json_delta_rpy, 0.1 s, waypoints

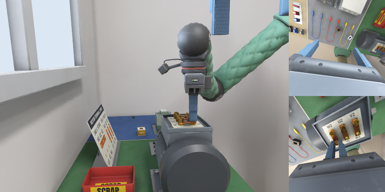R 666 -6 233, 0 0 -100, -26 -97 0, 12. L 734 350 431, 0 0 -100, 0 -100 0, 110. Base. Camera 861 558 389, -10 -98 -16, -99 11 -3

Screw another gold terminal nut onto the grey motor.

{"right": {"position": {"x": 1.1, "y": 0.7, "z": -1.0}, "rotation": {"roll": 0.5, "pitch": -0.1, "yaw": -51.6}, "grip": 0.00}, "left": {"position": {"x": 0.4, "y": -0.2, "z": 0.1}, "rotation": {"roll": 0.0, "pitch": -0.1, "yaw": 0.0}}, "base": {"forward": 0.2, "left": -0.1, "turn_left": 0.0}}
